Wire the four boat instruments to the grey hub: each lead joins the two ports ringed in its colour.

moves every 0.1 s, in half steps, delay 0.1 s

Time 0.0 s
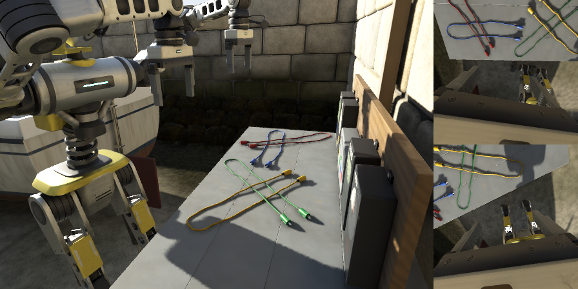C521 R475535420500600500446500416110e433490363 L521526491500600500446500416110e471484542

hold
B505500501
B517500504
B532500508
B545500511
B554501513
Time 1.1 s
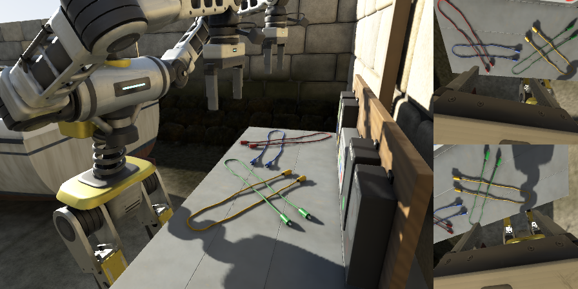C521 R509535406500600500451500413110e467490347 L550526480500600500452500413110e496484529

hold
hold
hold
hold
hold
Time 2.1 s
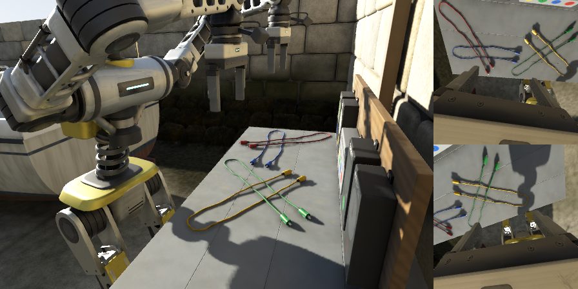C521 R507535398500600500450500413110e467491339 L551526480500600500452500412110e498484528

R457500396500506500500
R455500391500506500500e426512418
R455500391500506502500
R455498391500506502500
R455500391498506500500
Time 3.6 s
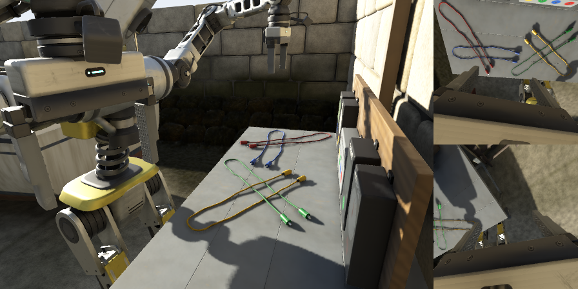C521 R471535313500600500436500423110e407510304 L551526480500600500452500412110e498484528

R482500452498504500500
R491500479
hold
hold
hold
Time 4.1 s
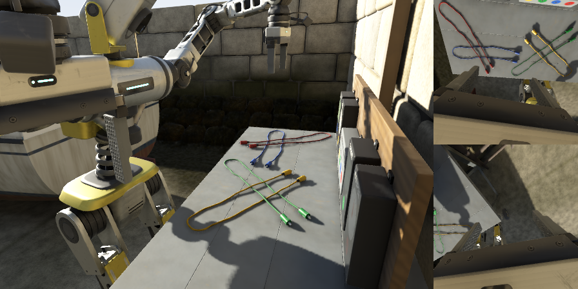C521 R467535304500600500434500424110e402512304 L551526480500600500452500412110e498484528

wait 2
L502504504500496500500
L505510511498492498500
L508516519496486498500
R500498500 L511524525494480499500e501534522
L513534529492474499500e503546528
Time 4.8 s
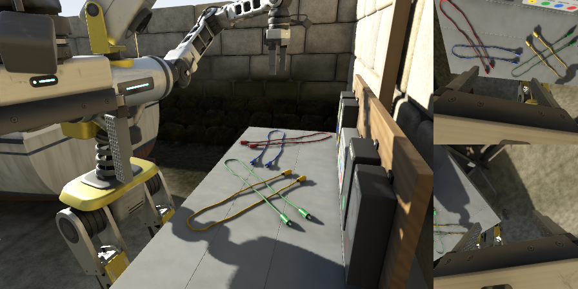C521 R467535304500600500434500424110e403512304 L552528482501600499457499410110e498486529

L515544528492470499500e504556530
L517554524492468499500e505562528
L520564518490466501500e511570523
L521572508490466503500e516578518
Re496494502 L521578493490466503500e522586514
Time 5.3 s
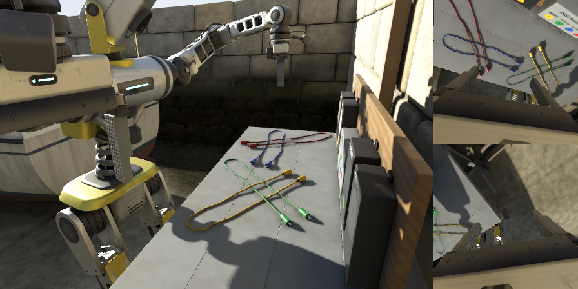C521 R467535304500600500434500424110e403512304 L557543489503599490487490401110e500506538

L521582475490466503500e530592502
L521584455490468503500e539590489
L521586437495470505500e546590478
L517586423499472506500e554584461
L510578414504474503500e555570451
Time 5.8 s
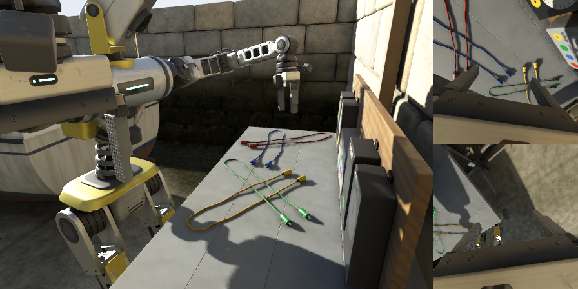C521 R467535304500600500434500424110e402511304 L562564480502599483515483403110e508526536

L502570415512476503500e554558445
L497562422516476500500e551542442
L496552430520478496500e547532440
R500500500 L494544436523480491500e545516440
L495534444525482487500e543508438
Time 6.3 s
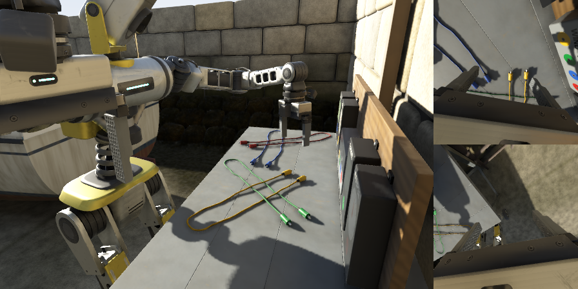C521 R467535304500600500434500424110e402512304 L563582458504600496537494407110e522541520

L498522450522484483500e538502443
L499514454520486480500e534498444
L501508458519488476500e532492444
L503502461515490476500e526492449
L506498467511490477500e521488457
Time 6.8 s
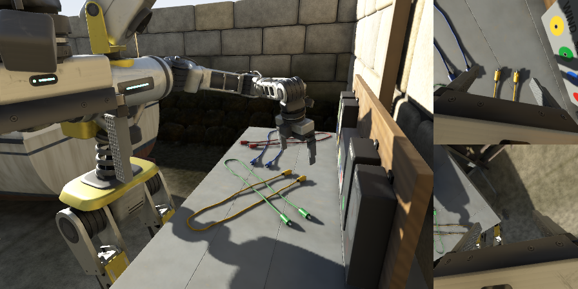C521 R467535304500600500434500424110e402512304 L562588443523595519551505414110e534541501

L507494473509492477500e518486462
L505492477508494479500e514486468
L504494481506496483500e511488475
L505496487505498487500e506494485
L503496494501500492500e503494492
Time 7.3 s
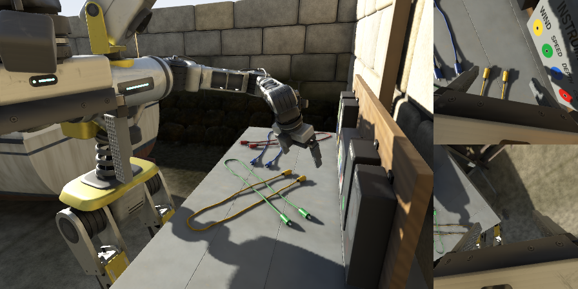C521 R467535304500600500434500424110e402512304 L564586437538588528557501418110e537538494

hold
hold
hold
L500518500500498500460
L498534500500496500460
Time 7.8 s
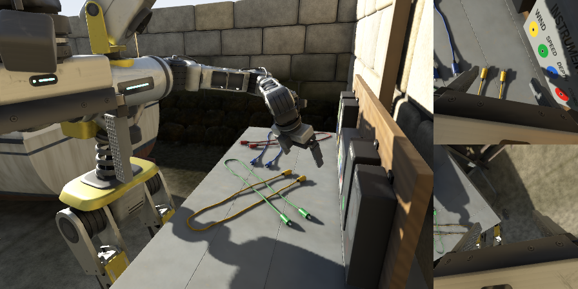C521 R467535304500600500434500424110e402511304 L564586437541587528557500418110e537537493

L498548500500496500460
L498556500500496500466
L498556500
L500548500
L500534498500500500500
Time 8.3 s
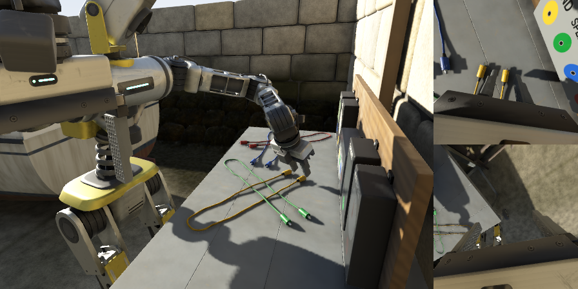C521 R467535304500600500434500424110e402511304 L564600437540587530560500420036e536544492

L500522500
hold
L500502500
L500502500500500500464
hold
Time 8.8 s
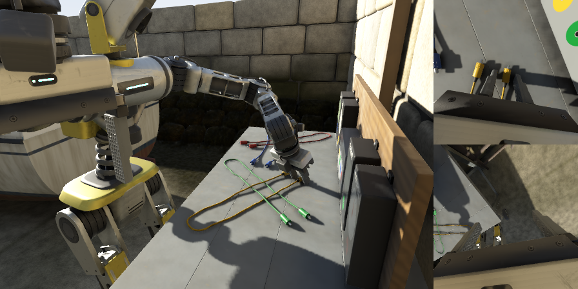C521 R467535304500600500434500424110e402511304 L564604436540587530560500420036e536545491

hold
hold
hold
hold
L500492500
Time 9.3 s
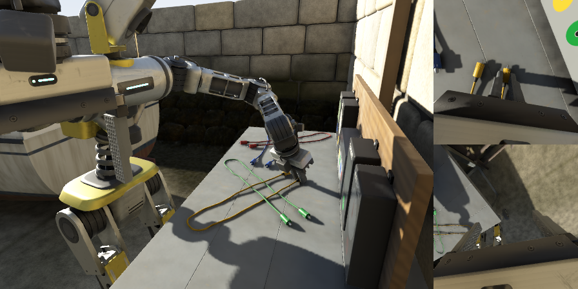C521 R467535304500600500434500424110e402511304 L564604436540587530560500420014e536545491

L502478502
L502452504500506500500e505472509
L503432506500512500500
L506426513500522500500
L509432521500536500500
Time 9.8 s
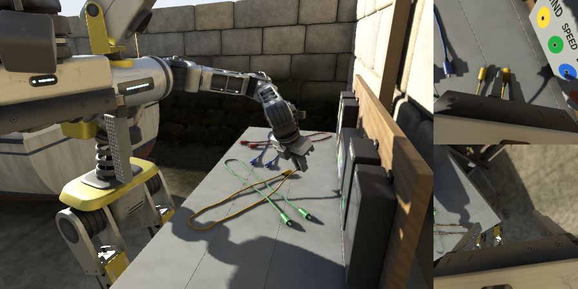C521 R467535304500600500434500424110e402512304 L564592437542587527555500416013e537540493

L513454529500550500500
L514474535500560500500
L515486539500566500500
L514490537500568500500
L514496533502564500500
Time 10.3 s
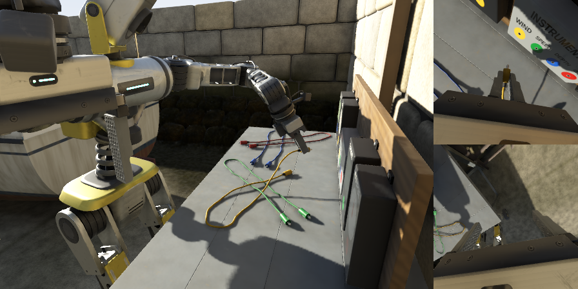C521 R467535304500600500434500424110e402512304 L568583446550587502505500400014e529533513

L517502526502556500500
L524512515500540500500
L531520506500524500500
L526522499500514500500
L516516498500508500500
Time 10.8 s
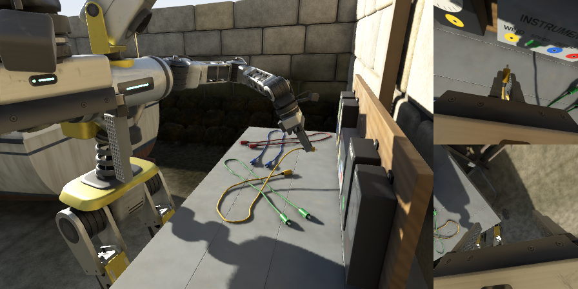C521 R467535304500600500434500424110e402512304 L574585451547587484467500406014e520530526

L508508499
L502502500
hold
hold
hold
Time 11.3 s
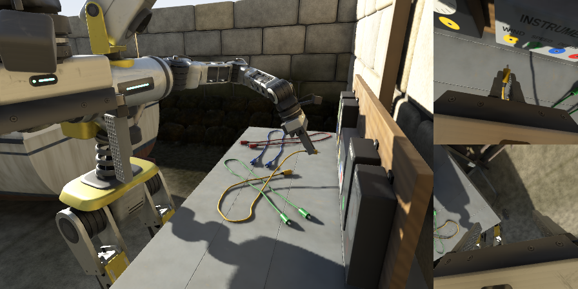C521 R467535304500600500434500424110e402512304 L575587450547587483465500406014e520531525

L520498496
L541498489e520498480
L551498486
L551498486
L541500489
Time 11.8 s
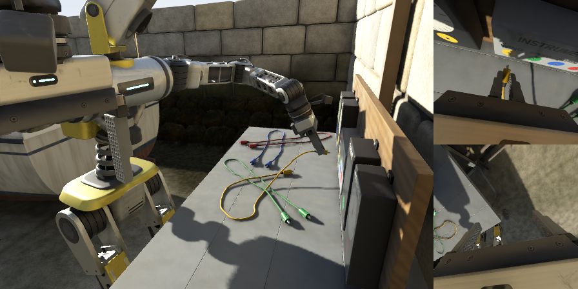C521 R467535304500600500434500424110e402512304 L585587448547587483465500406014e525531520

L531500490
L523500491
L521500493
L521500493
L523500491
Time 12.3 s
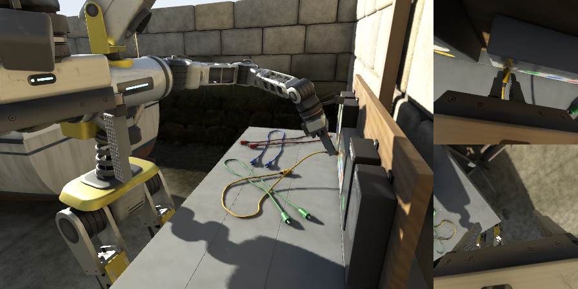C521 R467535304500600500435500424110e402512304 L590587446546587483465500406014e527532517

L517500494
hold
L517500494
hold
L515500494
L506500497
L496500500
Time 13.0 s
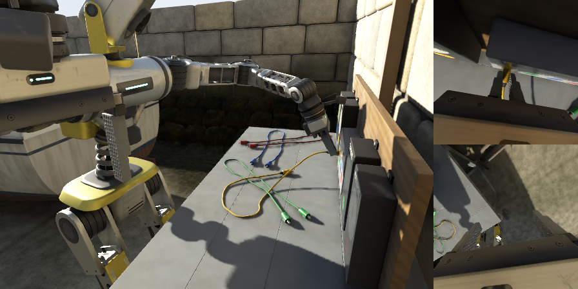C521 R467535305500600500434500424110e402512304 L591587446545588483465500406013e528532516

L494500501
hold
hold
L496500500500500502522
hold
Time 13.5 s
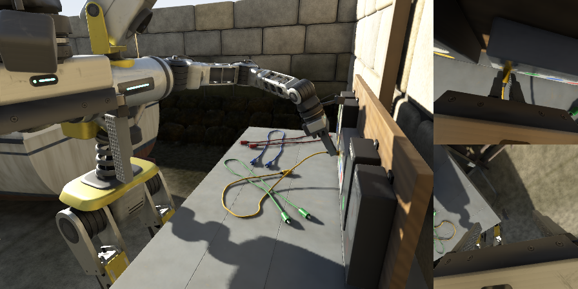C521 R467535304500600500434500424110e402512304 L591587446547586483465500406013e527532517

L496500500
L496498500
L488490503
L481478506
L463468510500494500500
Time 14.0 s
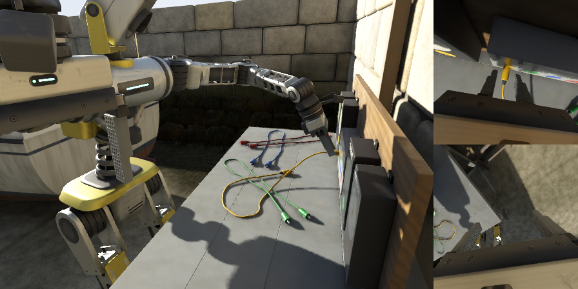C521 R467535304500600500434500424110e402512304 L589585446547587483465500406035e527532517

L447466512500484500500
L431480510500466500500
L420500505500452500500
L418516502500446500500
L420528501500448500500e519508474
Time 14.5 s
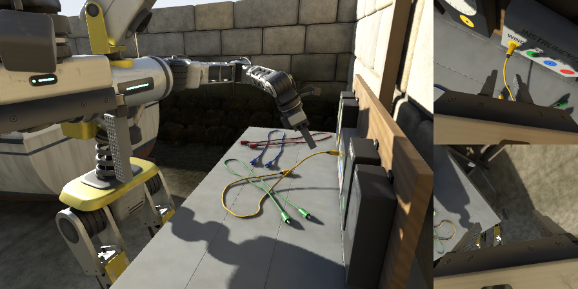C521 R467535304500600500434500424110e402512304 L572581449550587496493500400035e524530521

L427538499500462500500
L441542497500476500500
L458538499500488502500
L474526499
L488512499
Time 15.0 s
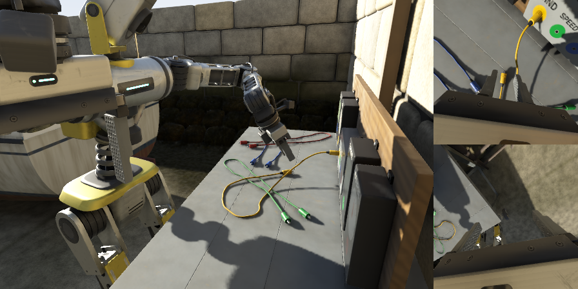C521 R467535304500600500434500424110e402512304 L556590449549587509518500402035e528534515

hold
hold
L500518498500496500500
L500538498500494500500
L500550498500494500500
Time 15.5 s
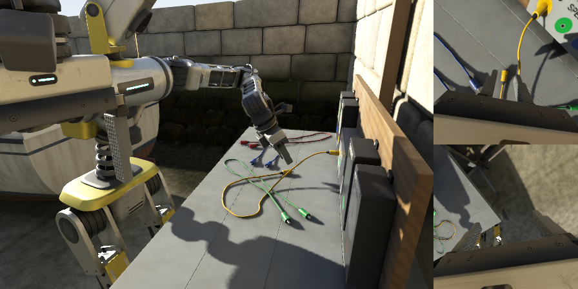C521 R467535304500600500434500424110e402512304 L555595449549587510521500402035e528536514

L500550500500496500500
L500538500
L500524500
L500512500
L500504500
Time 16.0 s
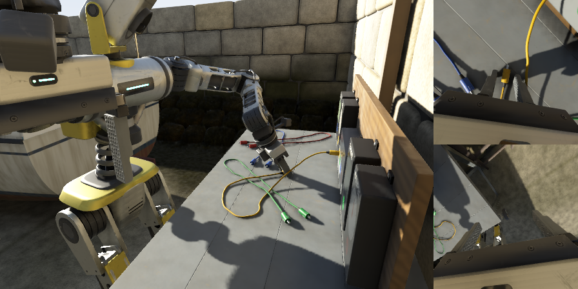C521 R467535304500600500434500424110e402512304 L555604449549587511522500403035e528540513

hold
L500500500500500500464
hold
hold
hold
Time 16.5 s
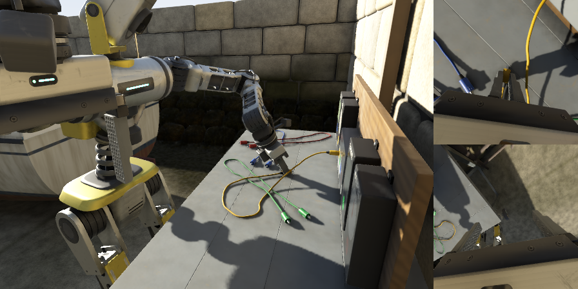C521 R467535304500600500434500424110e402512304 L555604448549586511522500403013e528540513

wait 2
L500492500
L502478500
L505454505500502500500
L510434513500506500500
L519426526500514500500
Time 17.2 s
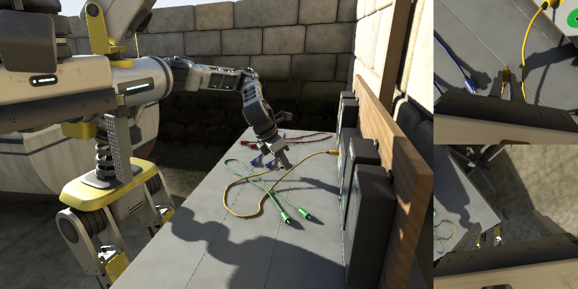C521 R467535304500600500434500424110e402512304 L556597449549587511521500402015e528538514

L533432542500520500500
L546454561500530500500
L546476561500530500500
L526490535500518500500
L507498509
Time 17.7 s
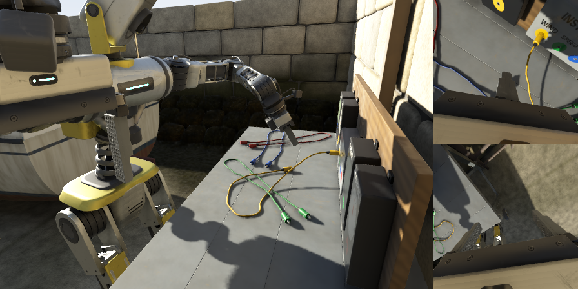C521 R467535305500600500434500424110e402512304 L566584462550587500500500400000e516529529

hold
hold
L500502500500500500536
L495508495500498500500
L491516489500494500500
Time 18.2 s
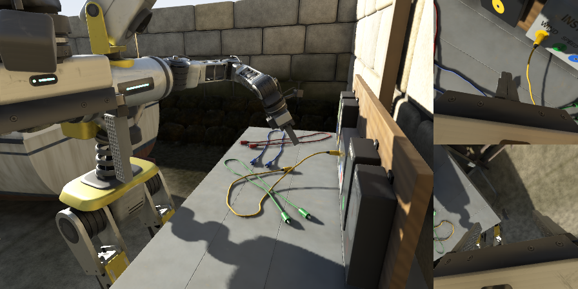C521 R467535304500600500434500424110e402512304 L566584462550587499499500400015e515529530

L486526486500490500500
L482530482500490500500
L482532480500490500500
L482532482500488500500
L482534482500488500500
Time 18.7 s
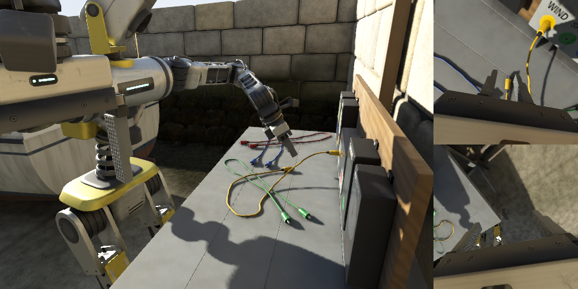C521 R467535304500600500434500424110e402512304 L562591458550587504508500400036e519532526

L482534482500490500500
L486536486500492500500
L491540489500494500500
L495536495500496500500
L498524498
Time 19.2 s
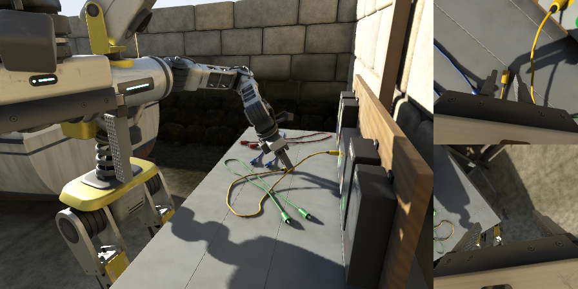C521 R467535304500600500434500424110e402512304 L558601454549587508516500401036e524537520

L498512500
L500504500
hold
L500500500500500500464
hold
hold
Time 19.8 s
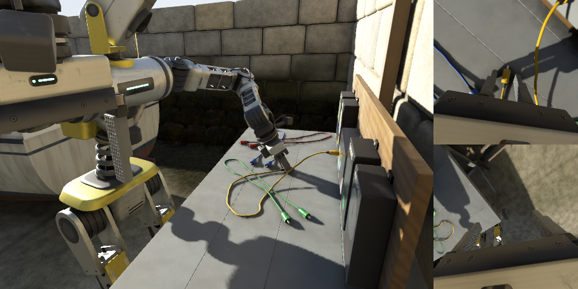C521 R467535304500600500434500424110e402512304 L558604454549587508516500401025e524539519

hold
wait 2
L500490500
L502476502500502500500
L507448507500504500500
L512426515500506500500
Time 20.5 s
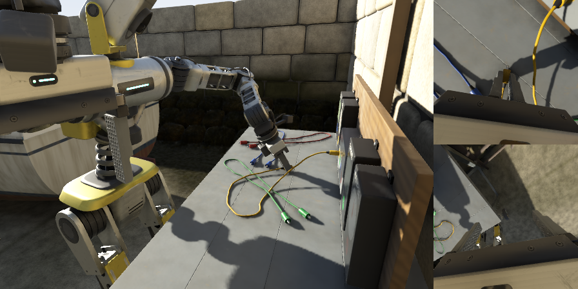C521 R467535304500600500434500424110e402512304 L558601454549587508515500401013e524538520

L526424531500516500500
L542434551500528500500
L557456572500536500500
L566474581500542500500
L570488578500544500500
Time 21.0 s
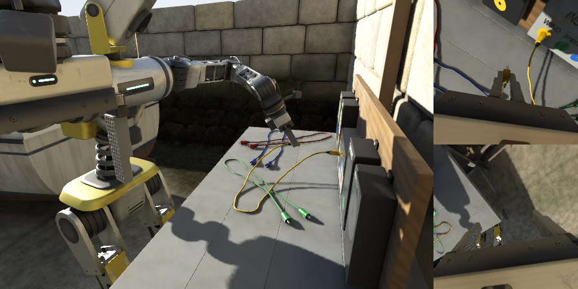C521 R467535304500600500434500424110e402512304 L567584465550587498496500400013e513528532

L567498569500540500500
L558512545502528498500
L549520522502518498500
L535520506
L520516500500504500500
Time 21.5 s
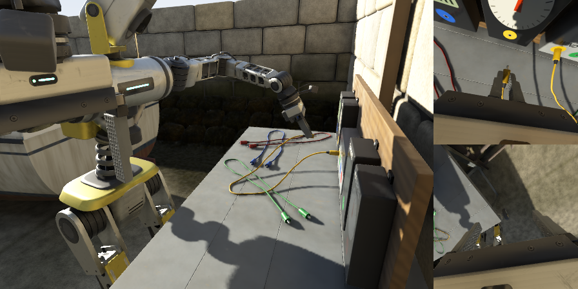C521 R467535304500600500434500424110e402512304 L583585480547587483467500406013e505525537

L510508499
hold
L500500500
hold
L502500500
L519500494
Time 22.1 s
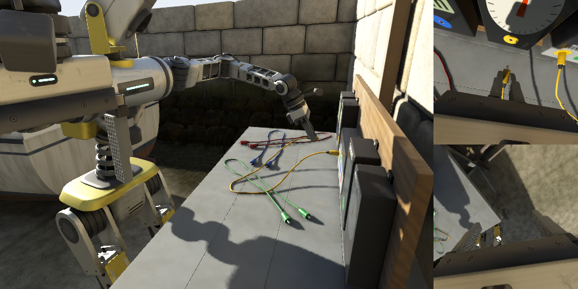C521 R467535304500600500434500424110e402512304 L586587480547586482465500406013e507526536

L539500489
L549500486
L551498486
L543498487e531504476
L531500490
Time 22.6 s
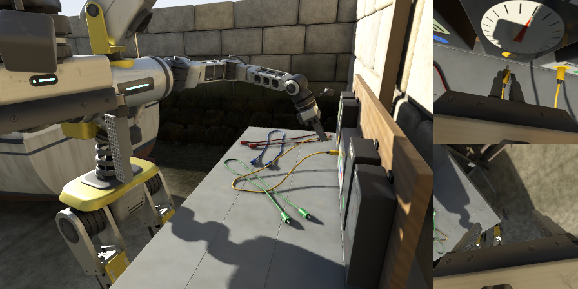C521 R467535304500600500434500424110e402512304 L596587477547587482465499406013e514529531

L525498491
L521500491502500500500
L521500491
L523500491
hold
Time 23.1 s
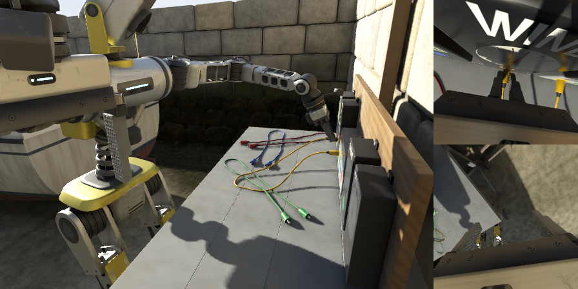C521 R467535304500600500435500424110e402512304 L602587475546587483465500406013e519530526

hold
hold
L506500497
L496500500
L494500501
hold
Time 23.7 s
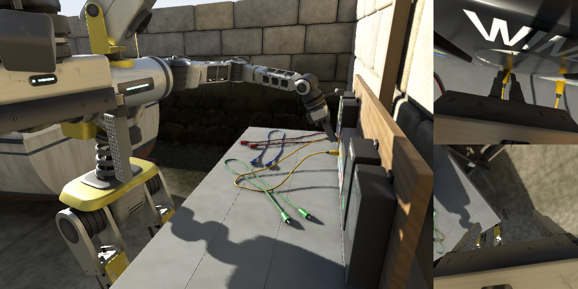C521 R467535304500600500434500424110e402512304 L602587475546587483465501406013e519530527

hold
L496500498498500500523
hold
L498500500
L498500502
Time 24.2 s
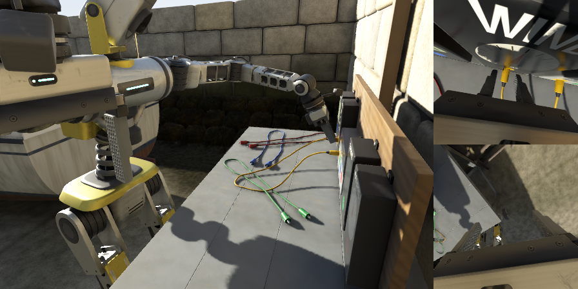C521 R467535304500600500434500424110e402512304 L601587475547586482465500406036e518530527

L492490503
L480478504
L465466496502504500500
L453462481500510500500
L447474448500518502500
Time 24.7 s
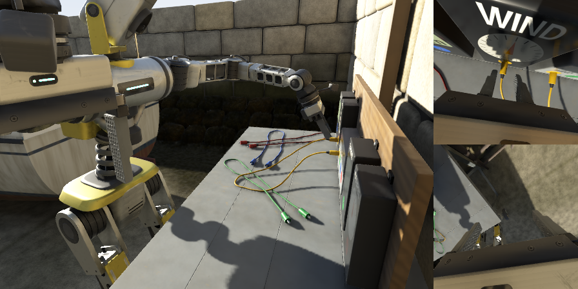C521 R467535304500600500434500424110e402512304 L596581475547586482463501407036e515528530

L446490416500526502500
L447500394500530500500
L446506386500532500500
L446508384500534500500
L446508384500534500500e541506457
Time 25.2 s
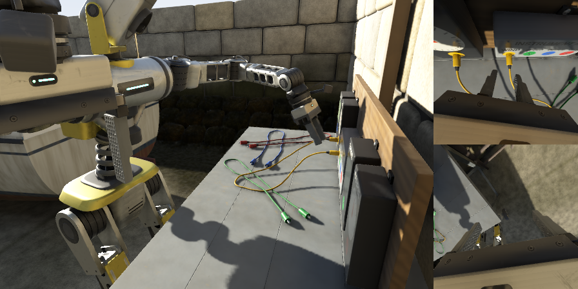C521 R467535304500600500434500424110e402512304 L581580450541587471441501420036e518529527

L446508384500534500500e542508451
L446506384500534500500e545512440
L444508384500534502500
L446506386498532502500
L449512391498530500500
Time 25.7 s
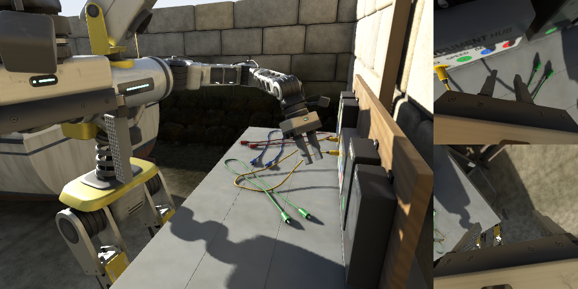C521 R467535304500600500434500424110e402512304 L566582418529587460418500442036e530532512

L452520399500528500500
L458532414500522500500
L468538433500514500500
L479534456498508500500e508512463
L487524473498504500500
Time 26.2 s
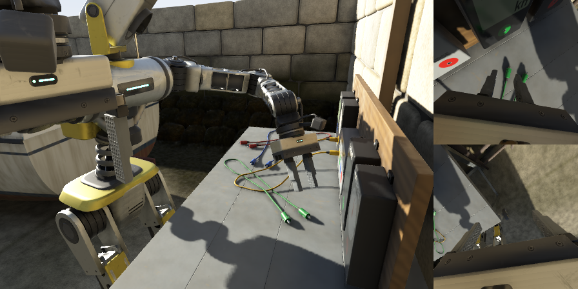C521 R467535304500600500434500424110e402512304 L554589395520587455408500460036e537538493

L495510489
L498504496
hold
hold
L502516500500502500500
L502536500
